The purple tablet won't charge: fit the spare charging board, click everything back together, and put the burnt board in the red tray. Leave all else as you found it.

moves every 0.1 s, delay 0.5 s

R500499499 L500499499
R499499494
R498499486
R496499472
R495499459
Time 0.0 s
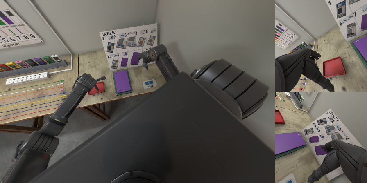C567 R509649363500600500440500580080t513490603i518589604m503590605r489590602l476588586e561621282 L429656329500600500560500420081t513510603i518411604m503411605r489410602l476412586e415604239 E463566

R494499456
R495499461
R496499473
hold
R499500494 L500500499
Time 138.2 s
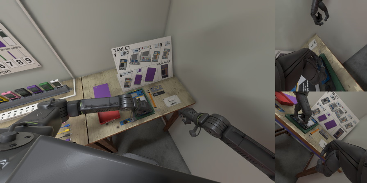C555 R562647303498600504464495593003t514528590i515551592m505536562r492534556l482532550e617594220 L511657317504600502407505464002t515471590i515450592m506463557r492465550l482466546e415602293 E513554

hold
L499501499
hold
hold
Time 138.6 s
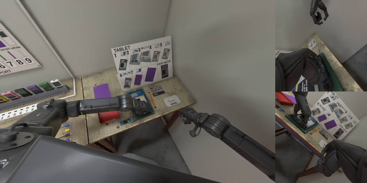C555 R562647303498600504464495593003t514528590i515551592m505536562r492534556l482532550e617594220 L511659316504600502407504464002t515471590i515450592m506463557r492465550l482466546e415602293 E513554

Lt500498500
Lt500499500i500501500
Lt500501500i500499500
hold
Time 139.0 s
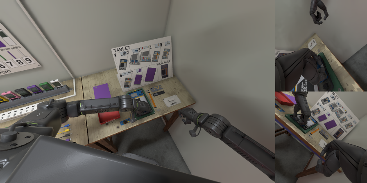C555 R562647303498600504464495593003t514528590i515551592m505536562r492534556l482532550e617594220 L511659317504600502407505464002t515471590i515450592m506463557r492465550l482466546e415603292 E513554

L499500499i500499500
hold
Lt500502501
hold
hold
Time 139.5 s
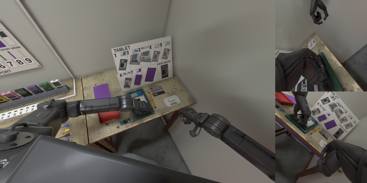C555 R562647303498600504464495593003t514528590i515551592m505536562r492534556l482532550e617594220 L511659317504600502407505464002t515471590i515450592m506463557r492465550l482466546e415603293 E513554

hold
Lt500502501
hold
L499495499
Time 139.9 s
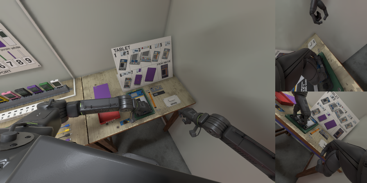C555 R562647303498600504464495593003t514528590i515551592m505536562r492534556l482532550e617594220 L510659316504600502407504464003t515471590i515449592m506463557r492465550l482466546e415603292 E513554

L497491498
L488488494m500500501r500500501l500500501
L477487489t500498500i500501500m500501506r500501505l500501504
L464490483501499500500t500497498i500503499m500501505r500501504
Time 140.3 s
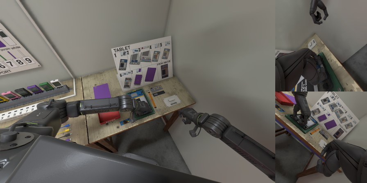C555 R562647303498600504464495593003t514528590i515551592m505536562r492534556l482532550e617594220 L510659316504600502407504464003t515472590i515449592m506463557r492465550l482466546e415603292 E513554

L454494478t500498499i500501500m500500504r500500504
L450499476500498500500
L452502477r500500501
L462508482
